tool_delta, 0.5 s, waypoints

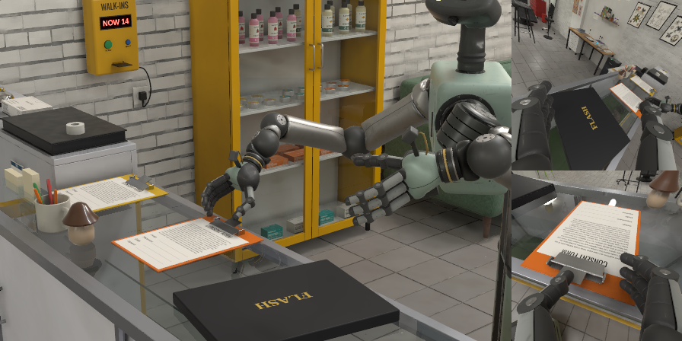R -93 761 2046, -48 56 -67, -84 -8 53, 69, tips 0 -44 145, 23 43 147, 0 43 147, -23 43 147. L 183 496 1462, -92 29 24, 15 -31 94, 126, tips 0 76 145, 23 -74 147, 0 -74 147, -23 -74 147. Camera 798, 0 30 95, 100 1 0

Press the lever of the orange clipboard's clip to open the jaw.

R501498517529502478501t500499500i500500500m500500500r500500500 L500501501500500500500
